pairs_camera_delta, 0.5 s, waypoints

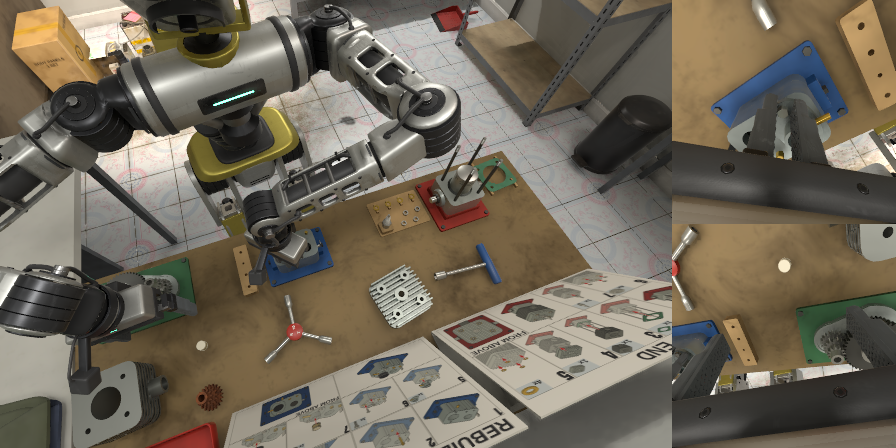R -307 169 547, 10 38 92, -93 36 -5, 110. L -112 78 696, 1 45 89, -89 -40 21, 14. Base. Camera 736, -1 -45 -89

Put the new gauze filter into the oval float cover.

R: position x=+14 y=+11 z=-4 rotation rx=-3.0 ry=-3.1 rz=+2.2 | L: position x=+0 y=+0 z=+0 | base forward=+0 left=+0 turn_left=+0.0
